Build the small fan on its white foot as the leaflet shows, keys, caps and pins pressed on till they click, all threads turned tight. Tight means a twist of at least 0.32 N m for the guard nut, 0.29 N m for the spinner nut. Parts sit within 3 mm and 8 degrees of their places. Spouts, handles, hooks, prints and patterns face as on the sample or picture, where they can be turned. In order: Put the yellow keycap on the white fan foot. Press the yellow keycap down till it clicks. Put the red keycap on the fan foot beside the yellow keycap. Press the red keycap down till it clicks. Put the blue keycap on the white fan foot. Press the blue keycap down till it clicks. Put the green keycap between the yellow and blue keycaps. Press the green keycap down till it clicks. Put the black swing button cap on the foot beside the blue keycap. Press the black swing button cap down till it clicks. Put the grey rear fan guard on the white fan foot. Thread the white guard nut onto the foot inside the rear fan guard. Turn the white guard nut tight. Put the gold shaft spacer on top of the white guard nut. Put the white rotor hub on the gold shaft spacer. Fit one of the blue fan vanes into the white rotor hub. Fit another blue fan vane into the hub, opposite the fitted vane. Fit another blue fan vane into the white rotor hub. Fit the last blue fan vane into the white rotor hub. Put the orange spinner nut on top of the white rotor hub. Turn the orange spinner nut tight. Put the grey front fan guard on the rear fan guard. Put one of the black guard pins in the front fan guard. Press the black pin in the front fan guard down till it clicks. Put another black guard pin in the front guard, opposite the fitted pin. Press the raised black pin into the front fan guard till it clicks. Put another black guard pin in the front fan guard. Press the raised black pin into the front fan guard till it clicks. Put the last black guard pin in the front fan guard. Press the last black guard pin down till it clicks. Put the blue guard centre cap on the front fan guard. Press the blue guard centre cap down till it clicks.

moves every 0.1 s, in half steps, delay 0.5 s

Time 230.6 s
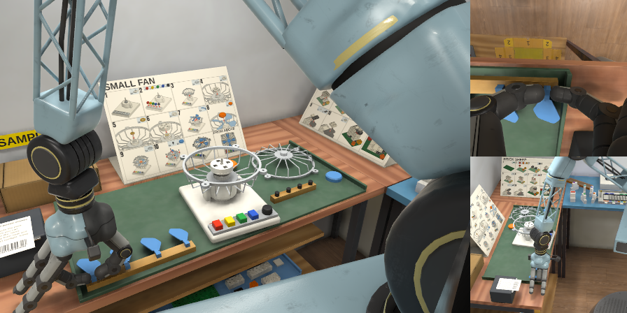C528 R434638378499600500413499451006t500482657i530621660m500512659r470619662e476461359

hold
R500494500
R500484500500498500500
R500464500500496500500
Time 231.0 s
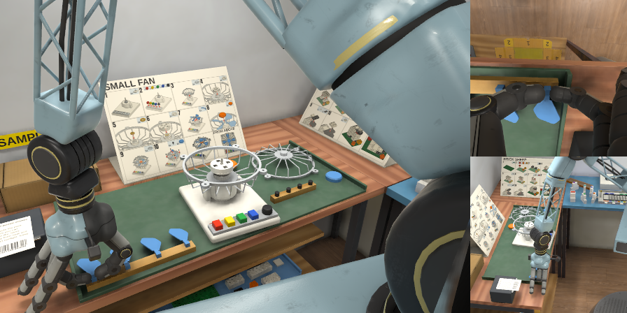C528 R434638378499600500413499451005t500483657i530608670m500512659r470614666e476461359

R504448501500492500500
R508428509500482500500
R516418517500472500500i500501499m500495498r500499501
R529412534500462500500
